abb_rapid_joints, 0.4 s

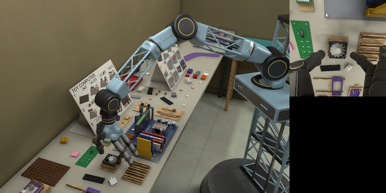R joints 14 65 34 70 -37 57 -115, 893 56 63, -1 0 -100, -76 65 1, 72, tips 0 -49 176, 30 116 164, 0 47 178, -30 117 163. Torso joints 516. Camera 1098 1171 1015, -27 -82 -50, -95 30 1
MoveAbsJ [14.2,64.7,34.2,69.6,-37.1,56.8,-114.9], vmax, fine, tool0;
g_MoveTo 72.0;
Set_thumb [0.0,-48.6,175.8];
Set_index [30.3,116.2,164.1];
Set_middle [0.0,46.7,178.1];
Set_ring [-30.3,117.3,163.1];
Set_torso [515.8];

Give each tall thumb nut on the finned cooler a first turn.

MoveAbsJ [14.7,63.8,34.1,70.8,-36.9,56.5,-114.2], vmax, fine, tool0;
g_MoveTo 66.8;
Set_thumb [0.0,-45.2,175.8];
Set_index [30.3,124.1,157.7];
Set_middle [0.0,43.2,178.1];
Set_ring [-30.3,124.8,156.7];
